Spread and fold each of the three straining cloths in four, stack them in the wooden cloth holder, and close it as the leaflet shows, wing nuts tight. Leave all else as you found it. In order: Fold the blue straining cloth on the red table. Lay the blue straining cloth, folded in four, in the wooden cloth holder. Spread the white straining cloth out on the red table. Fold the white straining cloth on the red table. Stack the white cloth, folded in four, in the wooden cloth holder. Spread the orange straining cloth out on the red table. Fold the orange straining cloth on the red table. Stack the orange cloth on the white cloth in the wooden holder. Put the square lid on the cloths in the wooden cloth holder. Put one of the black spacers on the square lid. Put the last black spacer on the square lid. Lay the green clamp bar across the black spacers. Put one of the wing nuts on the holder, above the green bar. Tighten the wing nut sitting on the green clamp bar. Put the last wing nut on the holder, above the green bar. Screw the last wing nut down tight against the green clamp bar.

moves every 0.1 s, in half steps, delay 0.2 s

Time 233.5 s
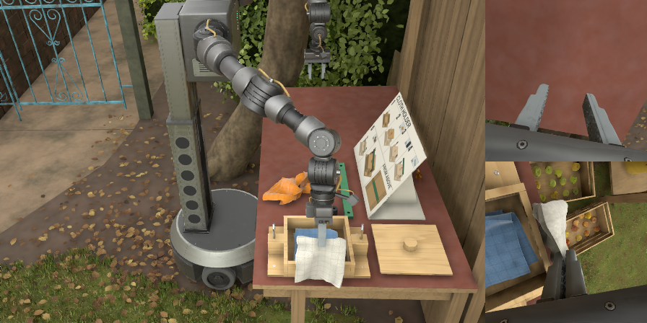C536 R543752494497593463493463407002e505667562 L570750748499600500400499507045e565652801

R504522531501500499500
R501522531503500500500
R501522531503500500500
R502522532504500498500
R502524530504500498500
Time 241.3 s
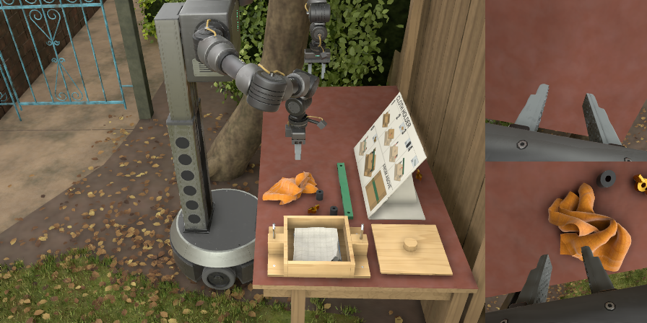C536 R537757611500600500493500400039e509664564 L570750748499600500400499507045e565652801

R501500501492500500500e526492516
R501500501482500502500e556480534
R504502501470500502500e583474557 Le500498500
R504506498465500502500e598476577
R504508498465500502500e600478589
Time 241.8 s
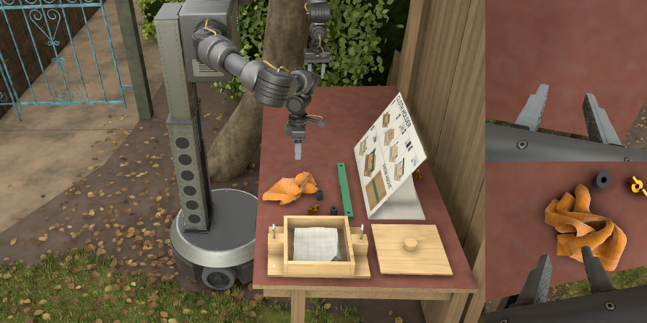C536 R537757611499600492493492401039e514663567 L570749748500600500400499507045e565652801

R504510498466500504497e593484594
R501512499468500502500e585492597
R501516499470500502500e576498603
R501516499472500501500e566502602
R501516499473500502500e555508593
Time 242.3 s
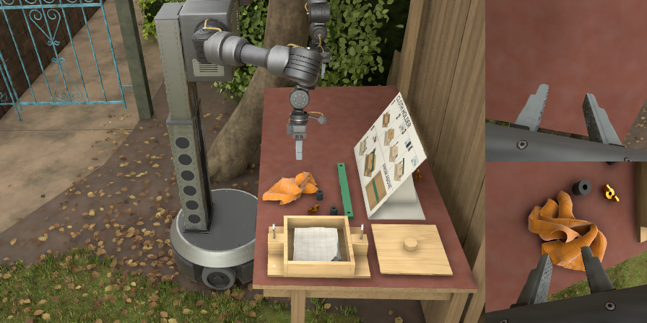C536 R538760611497593462494462408036e538658589 L570750748499600500400499507045e565652801

R500520497476500502500e543522585
R500524494479500502500e534528574
R497532489480500501500e524538559
R500534486482500502497
R498532487487500502497
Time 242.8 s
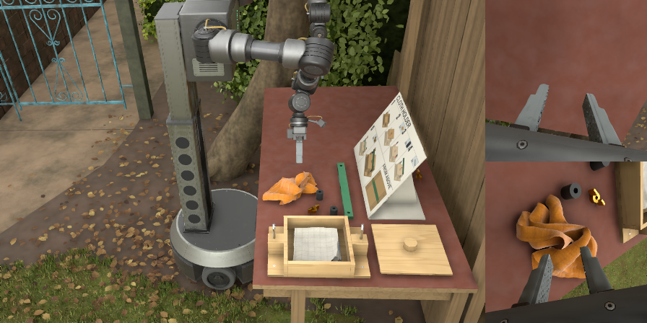C536 R539766610496582443494443418036e551662612 L570750748499600500400499507045e565652801

R500522492492500500497
R498512496
R499504499
hold
hold
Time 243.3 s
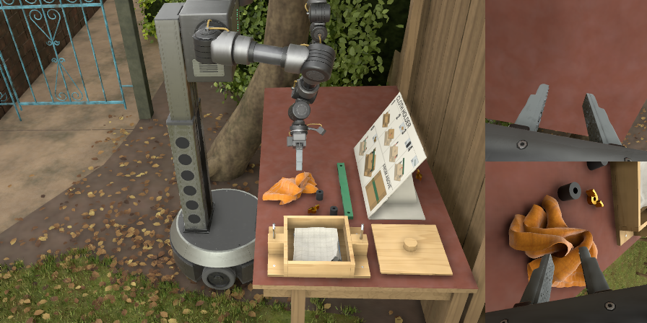C536 R538772607495577436494436423033e553670619 L570750748499600500400499507045e565652801

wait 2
R500504497
R498508493
R498512487
R498516484
R500518483
R500518483500500500497
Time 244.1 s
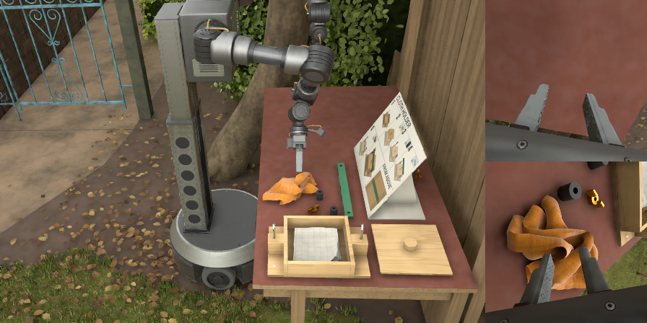C536 R538773606496577436494436423033e553671618 L570750748499600500400499507045e565652801

R500516483499498501497
R500516486
R500514489500500500500
R498510493
R498504496
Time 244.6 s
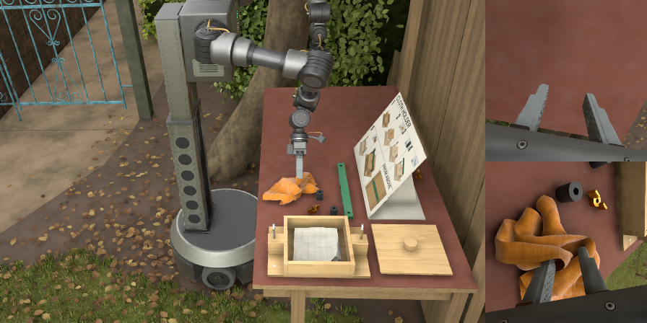C536 R538778602495576436495435424030e551675615 L570750748499600500400499507045e565652801

hold
hold
R500500500500500500490
hold
R500500500
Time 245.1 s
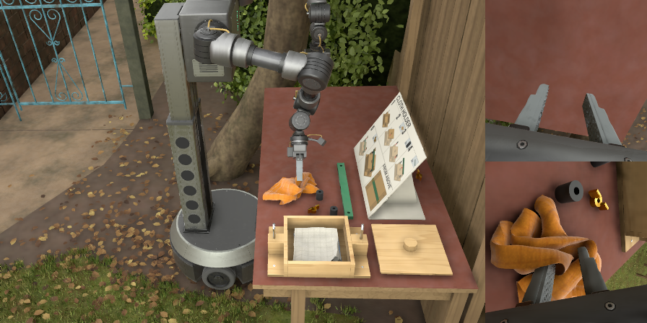C536 R538779601495577436495436424030e551676614 L570750748499600500400499507045e565652801

hold
R500500500500500500480
hold
hold
hold
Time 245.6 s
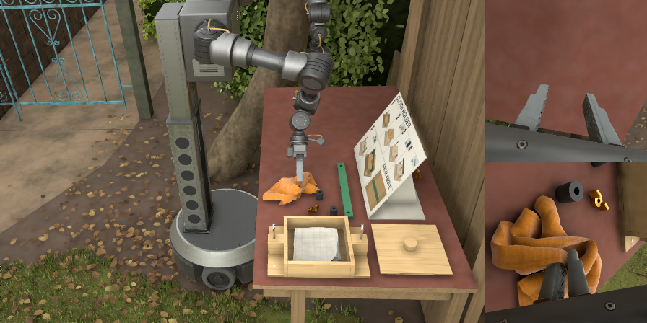C536 R538779601495577436495436424002e551676614 L570750748499600500400499507045e565652801

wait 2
R497492509503498500500
R495482517507498501500
R495474526511496503500
R492468531513494504500
R492464534514492505500
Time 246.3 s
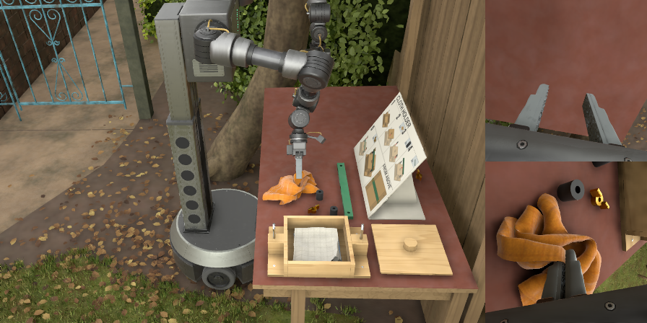C536 R538777603496579438496438421002e551674614 L570750748499600500400499507045e565652801

R492462537514490505500
R495462537516488507500
R498462540516488507500
R501460540514486508500
R501460542514484508500
